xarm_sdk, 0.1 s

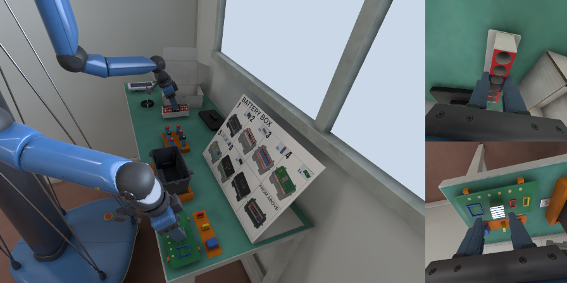R 480 -273 68, 35 11 -93, -31 95 0, 44. L 427 413 67, 33 10 -94, -28 96 0, 26. Base. Camera 505 -624 621, 10 80 -60, 99 -6 8
right.set_servo_cartesian([479.9, -272.6, 68.4, 180.0, 21.8, -162.2])
right.set_gripper_position(395)
left.set_servo_cartesian([427.2, 413.1, 67.1, 179.9, 20.0, -163.5])
left.set_gripper_position(238)
base.move(0.0, 0.0, 0.0)

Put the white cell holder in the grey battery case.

right.set_servo_cartesian([479.8, -273.0, 68.5, 180.0, 21.9, -162.2])
left.set_servo_cartesian([428.2, 387.2, 98.9, 179.2, 18.3, -171.2])
left.set_gripper_position(158)
